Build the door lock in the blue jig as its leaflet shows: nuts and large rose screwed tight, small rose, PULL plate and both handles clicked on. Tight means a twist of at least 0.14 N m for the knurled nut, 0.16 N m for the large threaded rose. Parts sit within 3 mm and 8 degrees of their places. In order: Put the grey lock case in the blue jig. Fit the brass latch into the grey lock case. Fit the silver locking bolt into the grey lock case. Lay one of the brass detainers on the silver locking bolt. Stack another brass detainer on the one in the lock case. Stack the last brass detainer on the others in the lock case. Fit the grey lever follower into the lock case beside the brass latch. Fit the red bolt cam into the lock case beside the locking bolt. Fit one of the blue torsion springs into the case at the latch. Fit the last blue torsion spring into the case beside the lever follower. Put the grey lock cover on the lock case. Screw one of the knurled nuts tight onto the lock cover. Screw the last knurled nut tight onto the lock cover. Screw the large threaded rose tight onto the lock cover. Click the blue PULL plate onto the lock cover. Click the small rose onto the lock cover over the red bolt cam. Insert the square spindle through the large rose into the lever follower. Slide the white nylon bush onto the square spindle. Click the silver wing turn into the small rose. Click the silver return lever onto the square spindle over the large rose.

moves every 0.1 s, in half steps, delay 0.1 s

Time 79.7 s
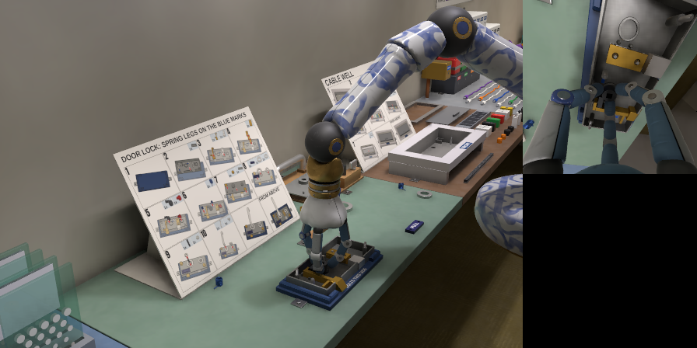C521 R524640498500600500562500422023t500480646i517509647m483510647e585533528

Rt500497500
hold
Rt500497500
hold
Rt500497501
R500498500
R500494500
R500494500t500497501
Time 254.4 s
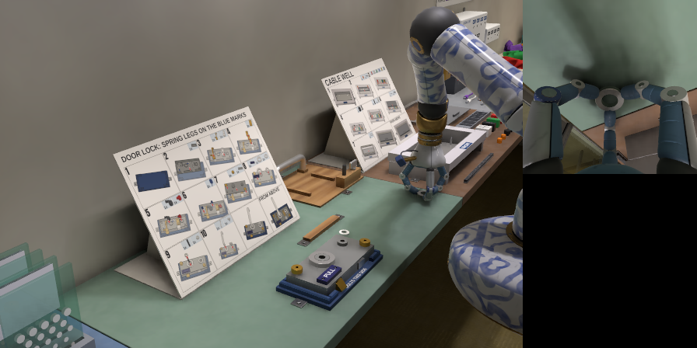C521 R602649597500600500510500600035t500474633i522513633m478513633e581534537

hold
hold
R488480486
R473464467500502500500
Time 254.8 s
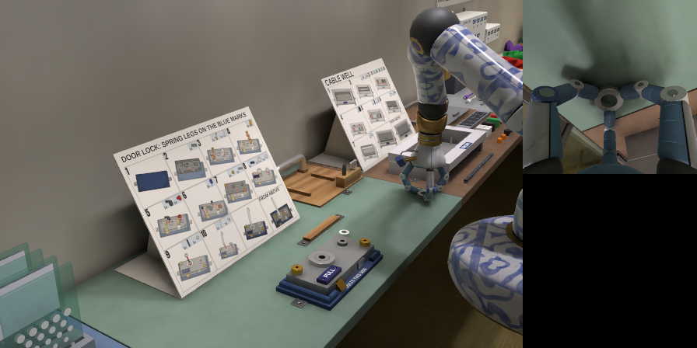C521 R601647596500600500510500600034t500474632i521512632m478512632e581533536

R449466439
R429476418
R419480405499502498500
R418482403e464464413
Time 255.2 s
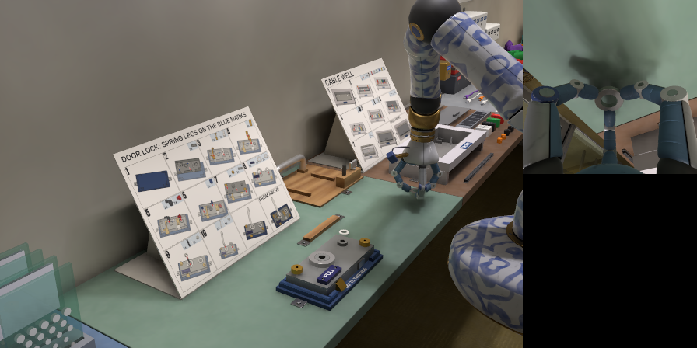C521 R590642582500600501511499599034t500474632i521512632m478512632e575523521

R418482403498502501500e470470411
R416482402498502501500
R418482403498504501500
R417480401
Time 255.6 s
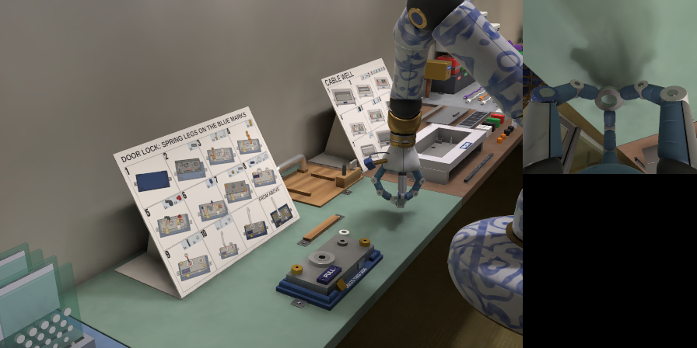C521 R572638560500600501513499599034t500474632i521512632m478512632e571516501

R418482403
R418482403498502501500
R418482403e496492412
R418482403500502500500e496498413
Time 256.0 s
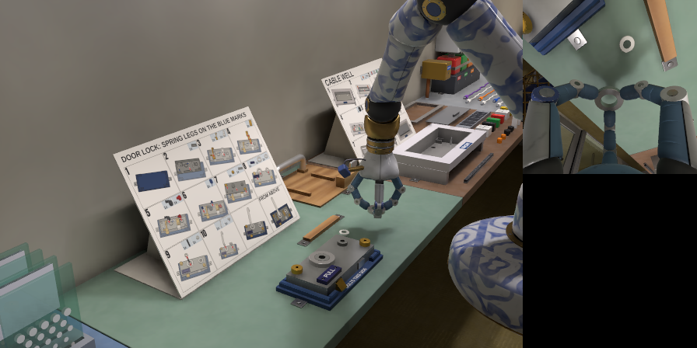C521 R553633536499600501515499599034t500474632i521512632m478512632e570513481

R417482404e501500422
R425488411498502501500e502506436
R449512439
R474534469
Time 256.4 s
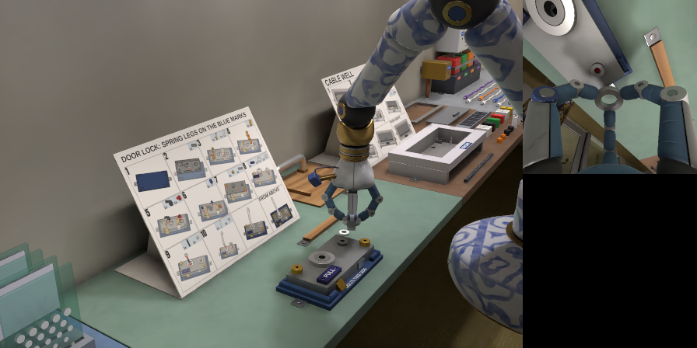C521 R538632518500600501516499599034t500474632i521512632m478512632e570514467

R490526490
hold
R500500500
hold
